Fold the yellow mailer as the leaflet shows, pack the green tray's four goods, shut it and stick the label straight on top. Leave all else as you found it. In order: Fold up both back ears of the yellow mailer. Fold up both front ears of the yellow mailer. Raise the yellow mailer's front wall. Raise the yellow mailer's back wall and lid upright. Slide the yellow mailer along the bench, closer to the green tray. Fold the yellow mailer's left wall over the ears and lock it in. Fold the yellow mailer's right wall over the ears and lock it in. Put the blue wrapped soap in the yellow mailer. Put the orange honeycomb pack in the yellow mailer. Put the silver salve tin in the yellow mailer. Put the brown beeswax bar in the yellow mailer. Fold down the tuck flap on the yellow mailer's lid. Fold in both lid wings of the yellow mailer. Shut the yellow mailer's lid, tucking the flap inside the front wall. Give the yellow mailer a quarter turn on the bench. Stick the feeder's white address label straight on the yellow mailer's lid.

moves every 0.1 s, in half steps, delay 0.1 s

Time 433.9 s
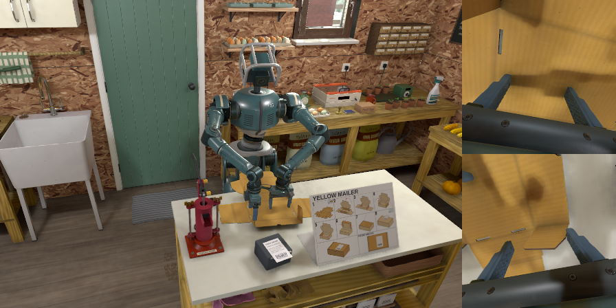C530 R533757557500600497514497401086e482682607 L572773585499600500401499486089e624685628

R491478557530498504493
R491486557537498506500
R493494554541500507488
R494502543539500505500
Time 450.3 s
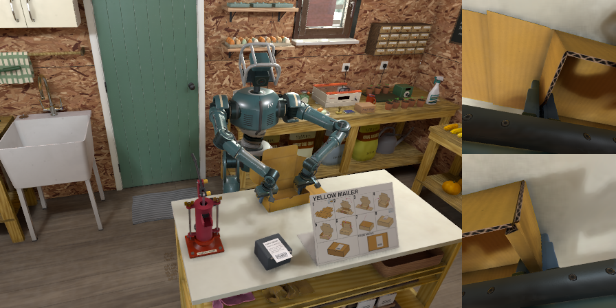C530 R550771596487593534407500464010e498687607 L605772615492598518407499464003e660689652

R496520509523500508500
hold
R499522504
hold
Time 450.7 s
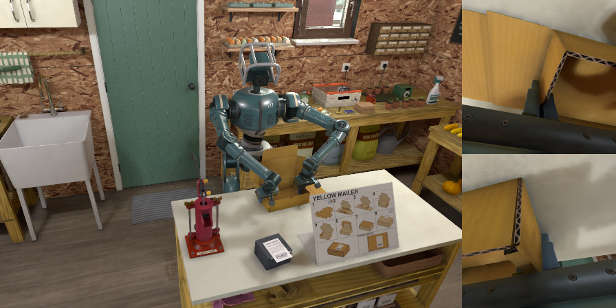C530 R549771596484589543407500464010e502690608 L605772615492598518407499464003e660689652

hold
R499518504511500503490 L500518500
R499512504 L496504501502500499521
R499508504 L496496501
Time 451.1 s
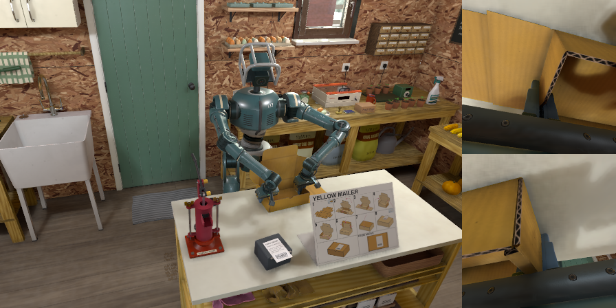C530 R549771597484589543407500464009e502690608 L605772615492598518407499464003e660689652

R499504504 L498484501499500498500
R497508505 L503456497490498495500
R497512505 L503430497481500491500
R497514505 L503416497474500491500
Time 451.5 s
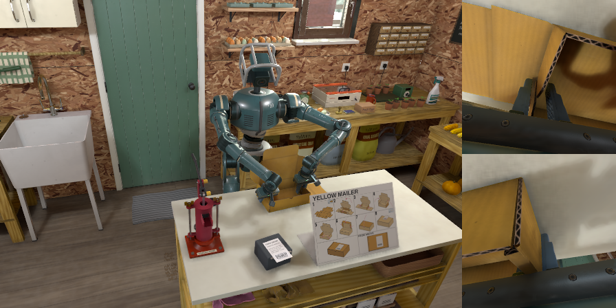C530 R550770597483588545406500465009e502690608 L605768615494599516407500463024e661687653

L512420499474500491493e522452527
L548452509484500501500
L588486523493500510489
L609502531494500516500
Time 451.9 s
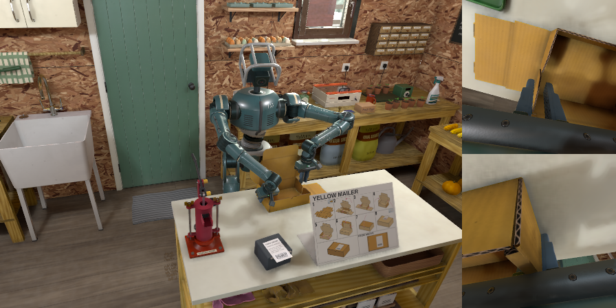C530 R550770597484588544406500465009e502690608 L609752616498600499407498464017e667679662

L609504533494500516496
L607504532494500516500
L604508530494500516495
L589526527493500519500
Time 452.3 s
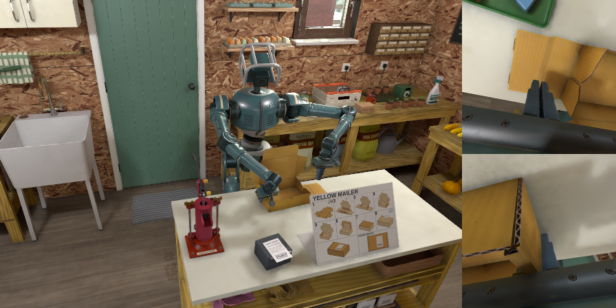C530 R550770597484588544406500465009e502690608 L632752623487599494408485464002e678680688

L568546518492500521500
L546568514492500523500
L532576510492500523500
L518554505494500514500
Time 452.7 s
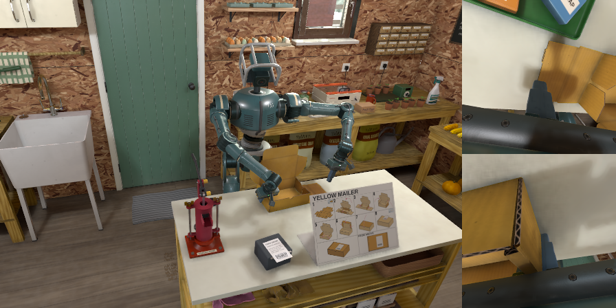C530 R550770597484588544406500465009e502690608 L648760627472595489412470465000e679682701

hold
hold
L499500498500500500500
hold
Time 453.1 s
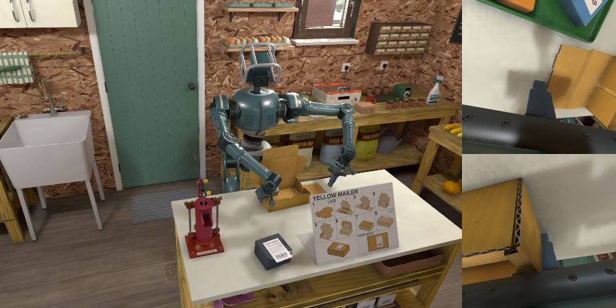C530 R550770597484588544406500465009e502690608 L650767628466593486414463466000e679683702

hold
R497512503509496495500
R495512504513496488500
R495510504514498484500
R495510504515498485500 L497504497501500502500
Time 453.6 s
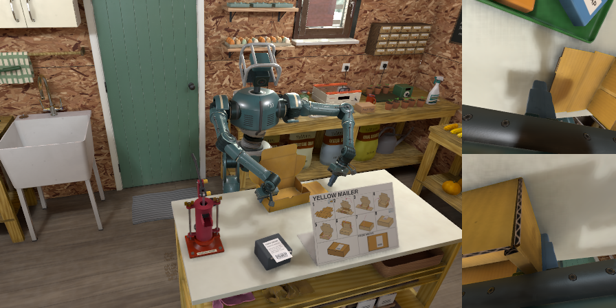C530 R550770596488588545407505465009e499690608 L650767628466593486414463466000e679683702

L479512485498502509500
R497512503508498498500 L461518474494504514500
L451522468492504517500e499508459
L454518470494502516500
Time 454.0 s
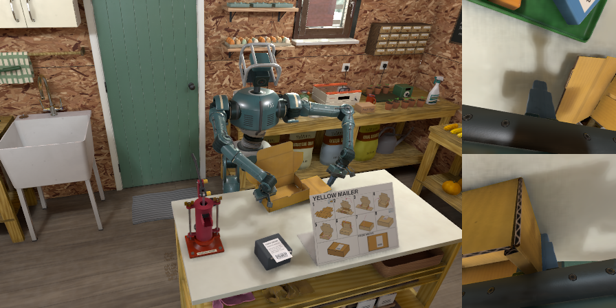C530 R549770596494587548407513465009e496691608 L646769625460590485415457468000e679684698

R497512503507498504500 L464492477
R497512505506498507500 L475468486499500504512
R497512505503498512500 L474460489499500502500
R499512504502498516500 L469466488499500504526
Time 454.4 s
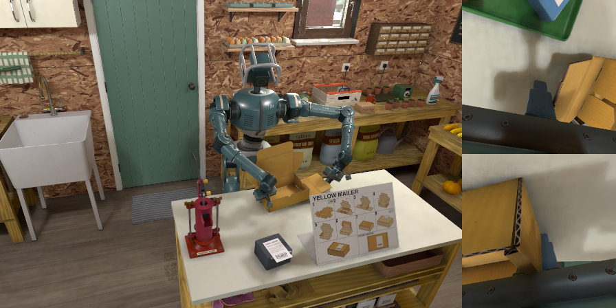C530 R549770596494588548407513465009e496691608 L638767621453587483419450470000e678684694

R499512504501498518500 L465474487499500504500
R499512504501498516500 L462478484499500504526
R497512505503498512500 L455478482500502508500
L447474482500506515520
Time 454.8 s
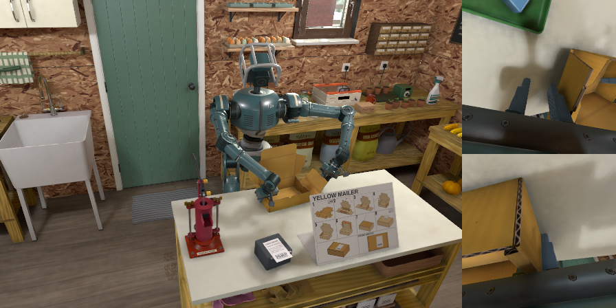C530 R550770596485588544407502465009e501690608 L630761619451585482421447470034e678683693

L438472480502508520500
L432470480503508524507
L430474481504508522500e492500459
R497510505507500504500e516510504 L432484482506510513505
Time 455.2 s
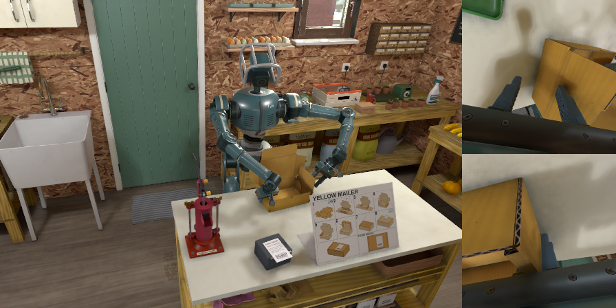C530 R550770596484588544407501464009e501690608 L618755615439578485427437473057e677684687

Re518510503 L439500482514510498500
R499512504 L442516486521512486506
L457534489520508476500
L475546493520504467495
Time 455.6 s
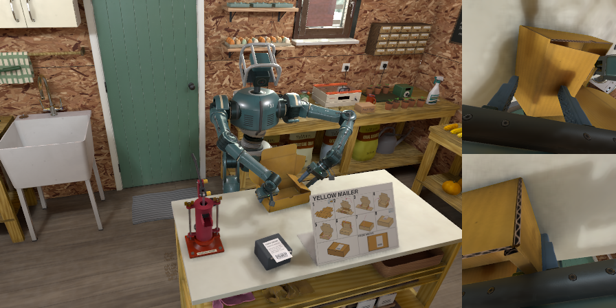C530 R550770596484588544407500464009e502689608 L605754612438578497426439472067e673684674

L491550498519504465500
L501548502521504465488
L504554505525504464500
L504556507524502462490
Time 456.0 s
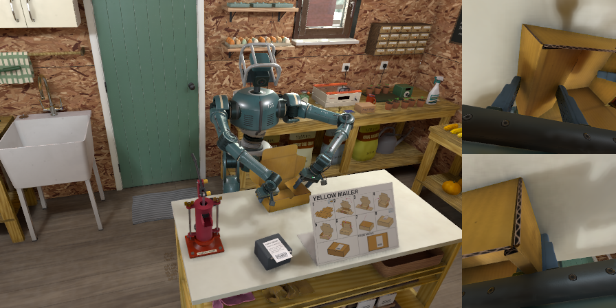C530 R550771596483589543407500464009e502689608 L602762611458590511413463468055e666682660

L510548507522500462490
L510542507518500468460
L521528508512500476460e473498472
L526516509506500486490e491492490
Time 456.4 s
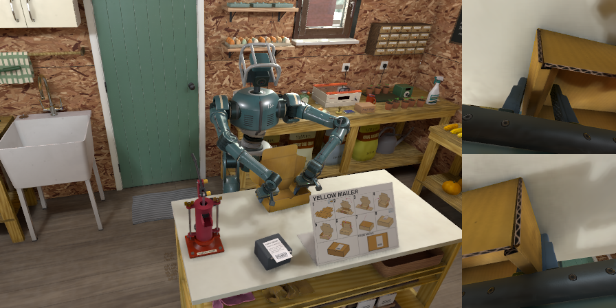C530 R550771596483589543407500464009e502689608 L603770613483595526407493465036e656682647

L526512509504500493490
L521512508505500495490
L521512507505500495490
L519514507504500493490
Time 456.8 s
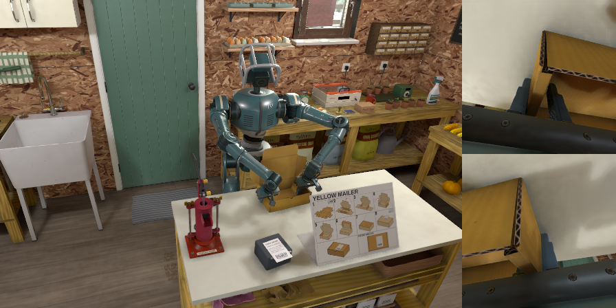C530 R550771597484589543406500465009e502689608 L605771613487595527406497466026e656681647

L517514508504498493490
L516514506506498492490
L514514506506498492490
L514514504504500493490
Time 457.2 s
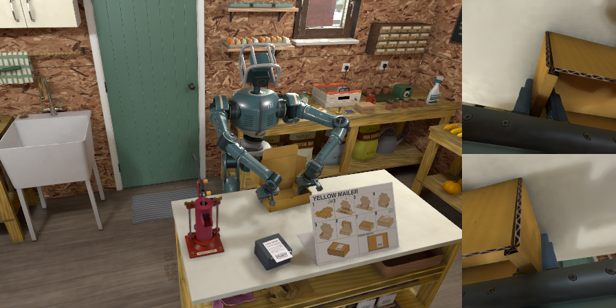C530 R550771597484589543406500465009e502689608 L606771614486595527406496465020e656681647

L512514505504500493490
L512514505504498493491
L509514504504498493492
L509514504505500495493
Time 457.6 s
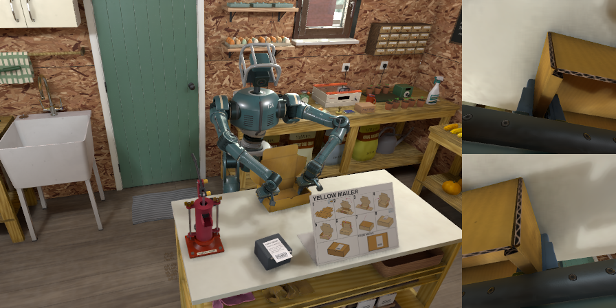C530 R550771597484589543406500465009e502689608 L606771614487595527406497465015e656681647

L507514502503500495494
L505514503501500496495
L504514501501500498495
hold
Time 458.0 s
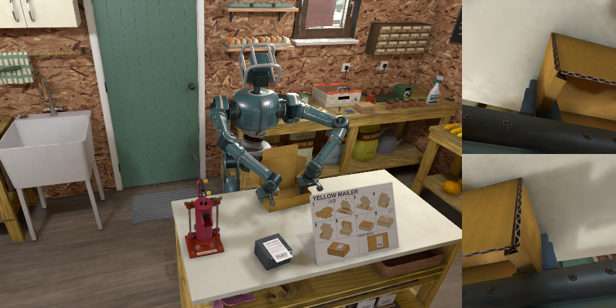C530 R550771597484589543406500465009e502689608 L607771614489595529406499465009e656681647

L501514504506500500508
L496518509516500506500
L492520517526500509500
L489520520531500512500
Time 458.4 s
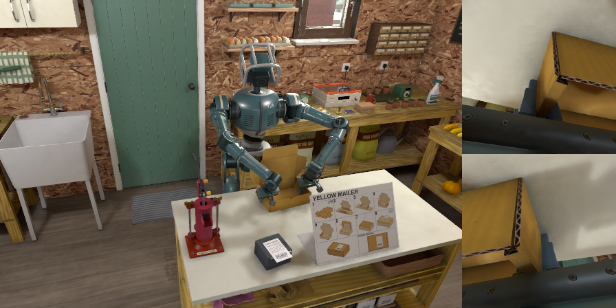C530 R550771597484589543406500465009e502689608 L607771615487593534406500465010e655682646

L488520518526500509500
L493520510516500506500
R495510504 L494520508
hold
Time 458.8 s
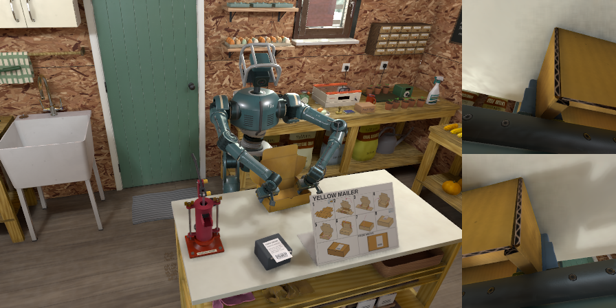C530 R550771597484589543407500464009e502689608 L606771617483588544406500465010e653685644

hold
R495496504 L494502508507500502490
R493484506509502504500 L493488506e497490497
R483484505509510502500 L488486489504510501500
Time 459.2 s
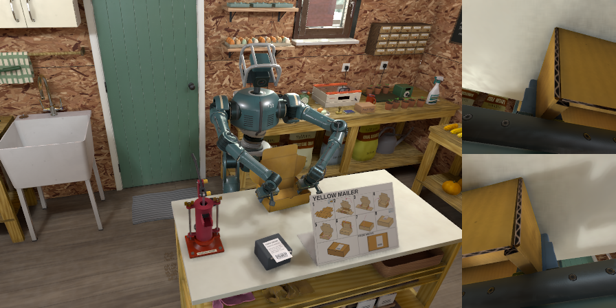C530 R549770597483588545407500464009e502689608 L605771617482587546407500464009e653685644

R472490504504518501500 L481490470499518498500
R466498504502522499500 L477498463498522499500
R469500501502522499500 L479502462498520499500
R482500501502514499500 L487502477498514501500
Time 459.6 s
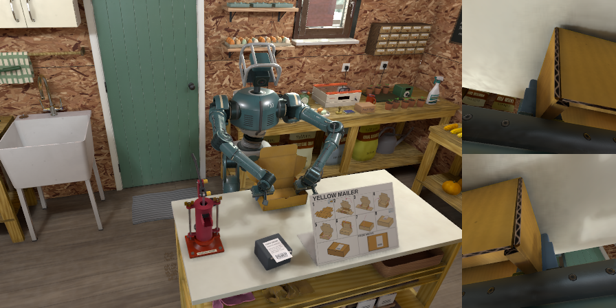C530 R544768598488587548403500475009e494687607 L601769612488586550403500476009e646685639

hold
hold
L499502498
hold
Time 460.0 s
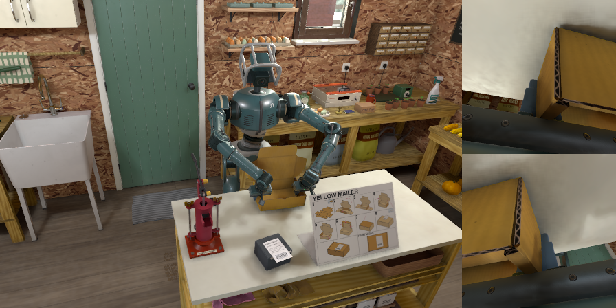C530 R542768598490587548402500479009e491687607 L601769610490586550402500480009e643686637

R499500498502502499515 L499502498498500499515
hold
hold
R498500499500500500500 L502500499
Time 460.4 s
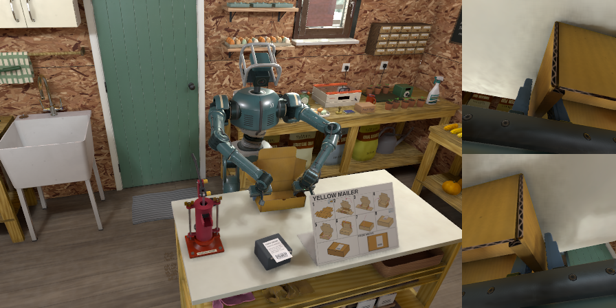C530 R542768598490587549402501480024e491687607 L600769610490586549402500480024e643686637

R498494499498500501500 L502494499498500501500
R500458494491500498500 L503460495489500499500
R502420487482498497500 L505424490482500497505
R498404484479494492500 L511410488479494493500e532432524
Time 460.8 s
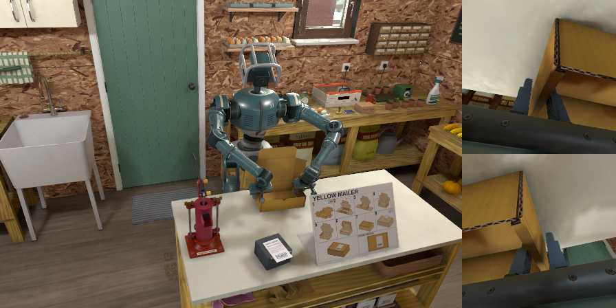C530 R542762597491589545402500480024e489684607 L601763609491589545402500480024e645683638

R492414486480486489500 L524426489481486493520e534438530
R480428481481470485500 L552454485485468490500
R473440477480454481500 L576478482486452487520
R468448476479448479500e444460514 L588492479488446487500
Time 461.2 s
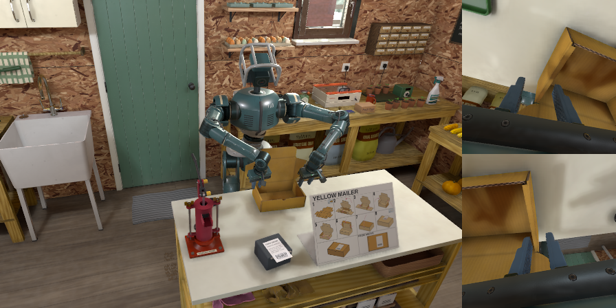C530 R539745593494595529407505463024e480670607 L609750606490595531407503463050e653671645

R469448478481446478500e442466517 L588498479488446487507
R467446478481446478500e437472520 L590502478487444485500
R469446478481448476500 L590504480487444485500
R470446482481448478500 L590508480487446485500
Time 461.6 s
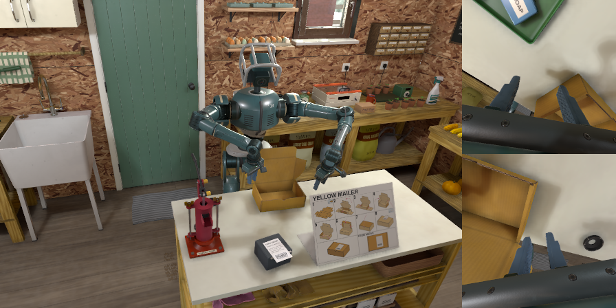C530 R533733589502599514430511429024e467662611 L627749601490598518430506429062e661669654

R469446488480448481496 L590510478487446485500
R473442506482450482500 L590510480487446485500e516496527
R476438526485452484492 L588514481486446487500e512496519
R479434552485454485500 L572534483488456489500e510518512
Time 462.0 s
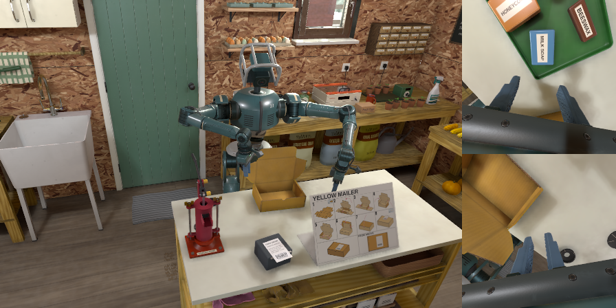C530 R526721588513599503463507407016e453660617 L647751596496600505465504406062e666670661

R482432568487454489495 L551552490491468492500e508536506
R484430573487454491500 L527540494496484495500e502526499
R482430576487456491493 L510516497e500510500
R483430578487456491500
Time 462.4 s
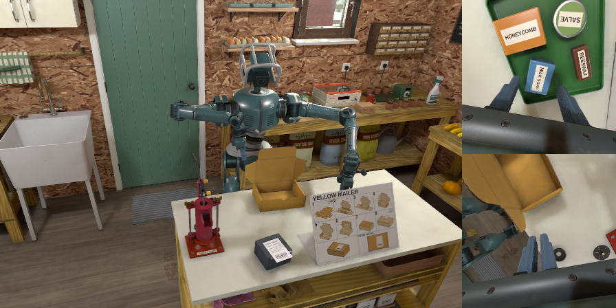C530 R523706602521598498497498400003e441657626 L656759594500600500484500401062e668674662

R484434573489458491500
R490460545495474495500 L500500500500500500500
R496488516 L500500500
hold
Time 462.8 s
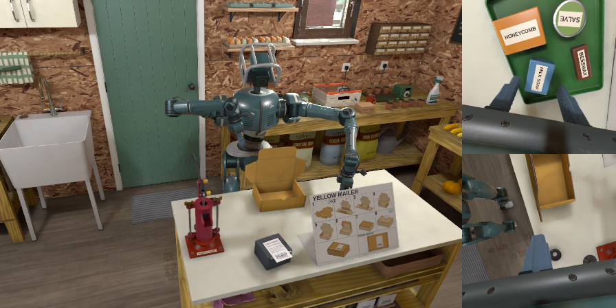C530 R520696614527596496520490403000e434656634 L656759594500600500484500401062e668674662

R502500499502500499500
hold
L500504500
L500532500500498500500
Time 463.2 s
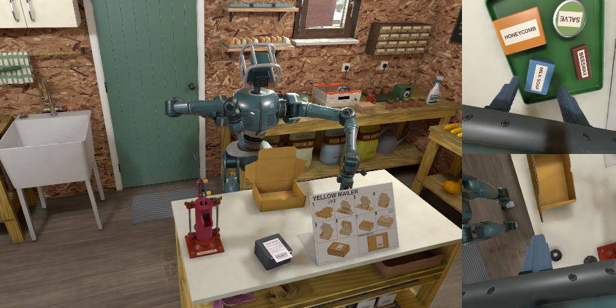C530 R520695614527596497520491402000e434656634 L656759594500600500484500401062e668674662

L501560502
L501562502
L500544500
L500520500
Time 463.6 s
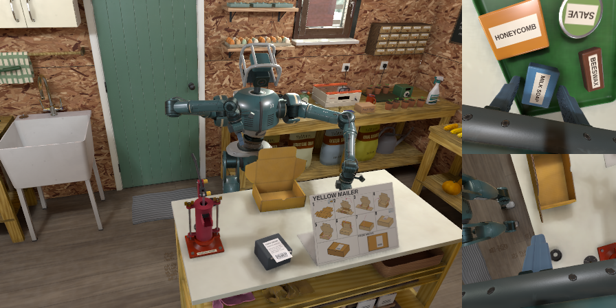C530 R520696614527596497520491402000e434656634 L656770595500600500485500401062e667679660

hold
L500500500
L500500500500500500495
hold
L500500500500500500495
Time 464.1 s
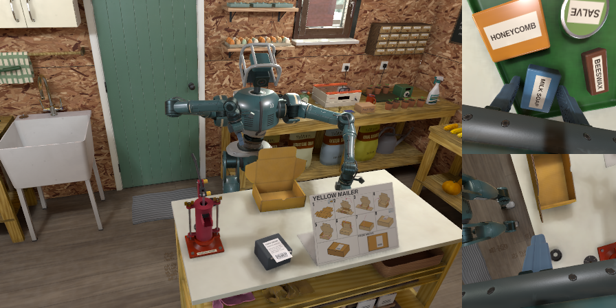C530 R520696614527596497520491402000e434656634 L656771595500600500485500401057e666680660

hold
L500500500500500500495
hold
L500500500500500500495
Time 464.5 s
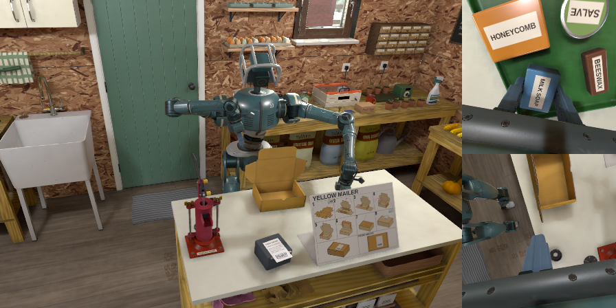C530 R520696614527596497520491402000e434656634 L656771595500600500485500401047e666680660

hold
L500500500500500500495
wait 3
L500472500500500500505
L498442501e508470514
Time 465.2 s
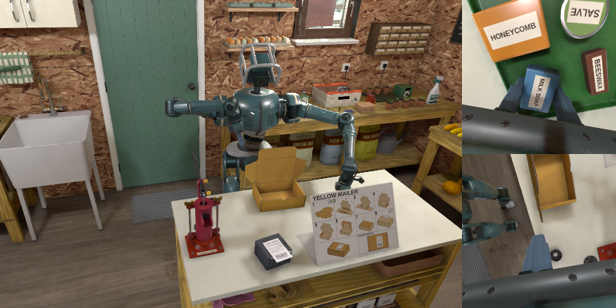C530 R520696614527596497520491402000e434656634 L656771595500600500485500401046e666680660

L490416501500504500500e510458520
L473408499500510500500e507458517
L435426498500522500500e495464497
L401456495502534499500
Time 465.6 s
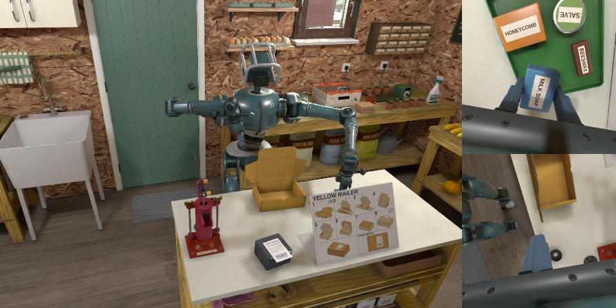C530 R520696614527596497520491402000e434655634 L654756595500600500482500402046e668673663

L380476495502542499500
R499500498 L373480493500546500500
L372486495500546500500e460486449
L372490495500546500500e453486445
